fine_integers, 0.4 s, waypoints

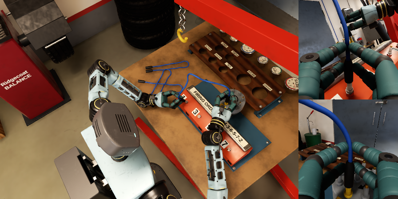R 595 4 248, 87 50 5, 50 -87 4, 2, tips 18 -6 132, 19 12 132, -19 13 130, -19 -10 129. L 439 175 143, 60 -70 37, -59 -71 -38, 2, tips 18 8 132, 19 -11 132, -19 -12 131, -19 13 131. Base. Camera 81 -326 1215, 19 48 -86, 83 -55 -12
59473,445,24846,-18795,-5405,-19944,209,1848,-605,13173,1857,1224,13151,-1857,1328,13030,-1857,-999,12917,43868,17540,14334,12673,-9439,22833,237,1837,792,13151,1857,-1064,13182,-1857,-1215,13080,-1857,1302,13052,0,0,0

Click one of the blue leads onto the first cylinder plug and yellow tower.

59550,531,23521,-19498,-5629,-19356,0,1842,2928,10364,1857,-3556,8825,-1857,-3166,9148,-1857,3182,9317,44491,17393,13327,13556,-9782,22481,0,1850,-2748,10492,1857,3667,8717,-1857,3371,9006,-1857,-3212,9169,-2,11,0
